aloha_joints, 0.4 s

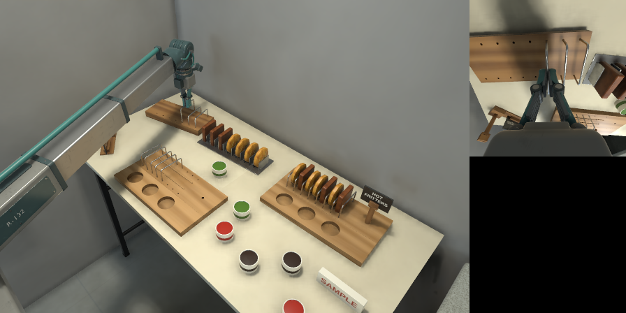R joints -20 95 253 253 0 -95 6, 955 327 877, 0 0 -100, 24 -97 0, 3. Torso joints 531. Base. Camera 224 -673 1636, 54 54 -65, 70 -71 0
[-0.347, 1.658, 0.253, 0.253, -0.004, -1.658, 0.107, 0.03, 0.531, 0.000, 0.000, 0.000]

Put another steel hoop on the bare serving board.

[-0.316, 1.735, 0.227, 0.227, -0.004, -1.735, 0.112, 0.00, 0.531, 0.000, 0.000, 0.000]
